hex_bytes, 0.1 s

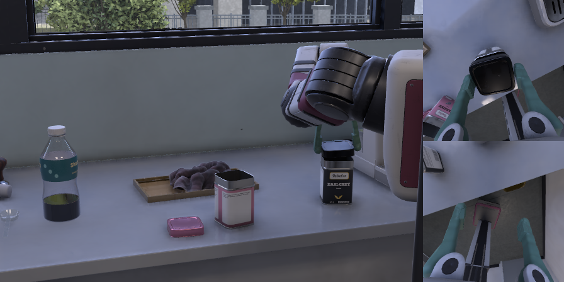R 516 327 1426, 0 100 0, 96 0 -29, 100. L 292 404 1540, 7 100 6, 100 -7 -2, 77. Camera 1392, 0 25 97, 100 1 0

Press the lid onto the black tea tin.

80080080080080080000080580181F800800800672
